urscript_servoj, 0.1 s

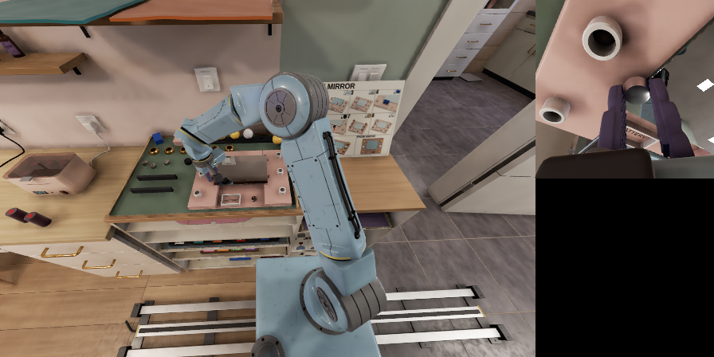R joints -22 38 34 95 -42 64 -2, 439 375 56, 0 0 -100, 77 -64 0, 21. Torso joints 436. Base. Camera 15 181 577, 62 -3 -79, -4 -100 0
servoj([-0.3826, 0.6618, 0.5998, 1.6665, -0.7412, 1.1128, -0.0315])
rq_move(182)
set_torso([0.436])
set_base([0.000, 0.000, 0.0000])

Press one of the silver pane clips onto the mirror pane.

rq_move(129)
